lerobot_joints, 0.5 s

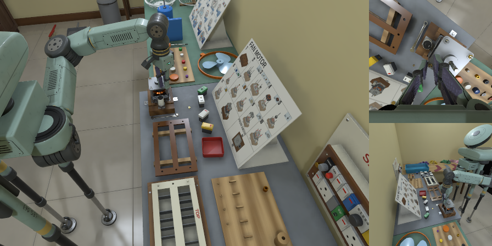R joints -96 105 74 104 71 101 137, 574 309 132, 0 0 -100, -52 85 0, 14. Torso joints 554. Base. Camera 571 -477 770, 6 66 -75, 99 -14 -4
{"j1.pos": -96.2, "j2.pos": 105.5, "j3.pos": 74.3, "j4.pos": 103.6, "j5.pos": 70.9, "j6.pos": 101.0, "j7.pos": 137.0, "grip.pos": 12, "t1.pos": 554.1, "forward.pos": 0.0, "left.pos": 0.0, "turn_left.pos": 0.0}

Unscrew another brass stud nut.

{"j1.pos": -96.1, "j2.pos": 105.2, "j3.pos": 74.1, "j4.pos": 103.6, "j5.pos": 71.2, "j6.pos": 101.2, "j7.pos": 139.4, "grip.pos": 5, "t1.pos": 554.1, "forward.pos": 0.0, "left.pos": -0.1, "turn_left.pos": 0.0}
